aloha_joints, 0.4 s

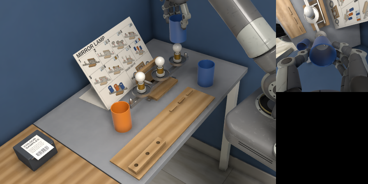R joints -15 41 -52 77 6 89 -47, 668 -181 302, 3 -1 -100, 96 -27 4, 74, tips 0 -47 176, 30 40 178, 0 50 178, -30 40 178. Torso joints 814. Base. Camera -240 796 948, 62 -48 -62, -66 -74 -9
[-0.256, 0.721, -0.899, 1.338, 0.112, 1.557, -0.824, 0.48, 0.000, -0.047, 0.176, 0.030, 0.040, 0.178, 0.000, 0.050, 0.178, -0.030, 0.040, 0.178, 0.814, 0.000, 0.000, 0.000]

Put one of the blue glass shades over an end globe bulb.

[-0.271, 0.721, -0.895, 1.359, 0.120, 1.537, -0.809, 0.39, 0.000, -0.033, 0.174, 0.030, 0.037, 0.178, 0.000, 0.034, 0.176, -0.030, 0.035, 0.177, 0.814, 0.000, 0.000, 0.000]
